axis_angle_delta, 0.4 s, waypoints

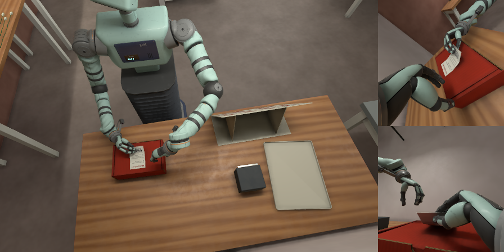R 499 -86 116, 43 85 -31, 74 -13 67, 0, tips 13 34 104, 17 43 105, 3 45 105. L 569 57 156, 1 -2 -100, -18 98 -2, 39, tips 13 -13 105, 17 -65 106, 3 -65 105. Base. Camera 855 191 1053, -43 1 -90, 11 99 -4

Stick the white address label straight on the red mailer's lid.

right position: -0.1 0.0 -0.2; rotation: -0.79 -0.56 0.25 0.1; thumb: 0.1 0.6 -0.2; index: 0.0 -0.5 -0.2; middle: 0.0 -0.1 0.0
left position: 0.0 -1.7 -0.5; rotation: -0.61 0.70 0.38 0.2; gripper: 3.8; thumb: 0.0 0.0 0.0; index: 0.0 0.0 0.0; middle: 0.0 0.1 0.0
base: 0.0 0.0 0.0
